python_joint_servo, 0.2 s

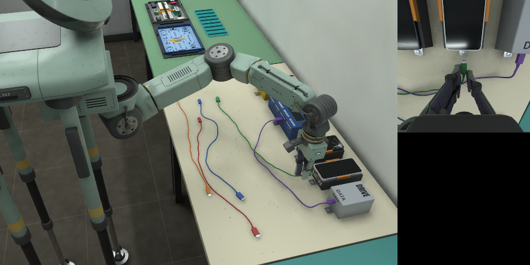R joints -17 106 92 82 -107 -90 -65, 751 -243 60, 0 0 -100, 1 -100 0, 11. Torso joints 578. Base. Camera 225 -994 972, 18 73 -66, 97 -24 0
arm.servo_j([-0.298, 1.857, 1.614, 1.433, -1.860, -1.571, -1.134])
arm.gripper.move(0.011)
torso.move(0.578)
base.move(0.000, 0.000, 0.000)

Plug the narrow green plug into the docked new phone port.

arm.servo_j([-0.290, 1.850, 1.619, 1.412, -1.853, -1.571, -1.130])
arm.gripper.move(0.000)
